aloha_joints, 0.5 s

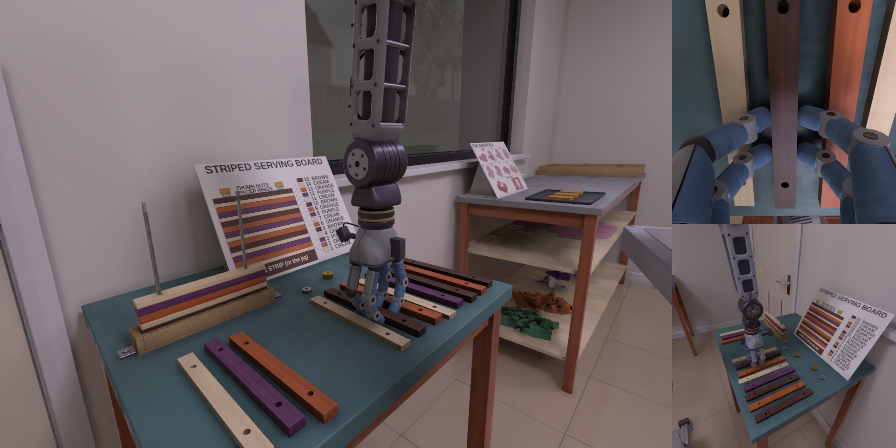R joints 21 51 123 -1 6 86, 587 -158 855, -1 0 -100, -28 -96 0, 21, tips 18 -18 147, 18 19 147, -18 18 147, -18 -18 147. Torso joints 558. Base. Camera 385 332 1132, 48 -85 -23, -87 -49 -4
[0.373, 0.887, 2.150, -0.010, 0.110, 1.494, 0.16, 0.018, -0.018, 0.147, 0.018, 0.019, 0.147, -0.018, 0.018, 0.147, -0.018, -0.018, 0.147, 0.558, 0.000, 0.000, 0.000]

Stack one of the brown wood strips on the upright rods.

[0.374, 0.891, 2.147, 0.004, 0.112, 1.479, 0.01, 0.018, 0.007, 0.135, 0.018, -0.015, 0.129, -0.018, -0.016, 0.129, -0.018, 0.016, 0.129, 0.558, 0.000, 0.000, 0.000]
